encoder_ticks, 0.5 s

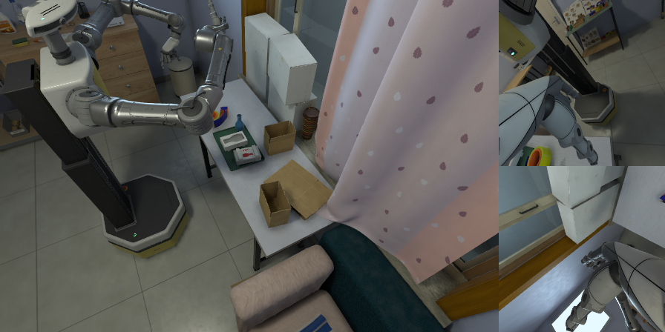R joints 79 56 -55 95 -80 21 -23, 683 22 1380, 30 82 49, 47 33 -82, 104, tips 9 -10 133, 25 112 135, 6 113 135, -11 113 131. L joints 72 79 -77 103 128 -95 -117, 491 399 981, 0 0 -100, 89 46 0, 74, tips 9 10 133, 16 -112 134, 6 -47 80, -11 -43 71. Torso joints 745. Base. Camera 274 -1150 1881, 26 55 -79, 90 -43 0
2945,2681,1427,3133,1137,2282,1789,104,9,-10,133,25,112,135,6,113,135,-11,113,131,2863,2950,1177,3219,3500,972,720,74,9,10,133,16,-112,134,6,-47,80,-11,-43,71,745,0,0,2048

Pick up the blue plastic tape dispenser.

2955,2684,1418,3123,1131,2308,1770,104,9,-10,133,25,112,135,7,113,135,-11,113,131,2863,2950,1177,3218,3501,972,720,74,9,10,133,17,-113,135,6,-47,80,-11,-43,71,745,0,0,2048
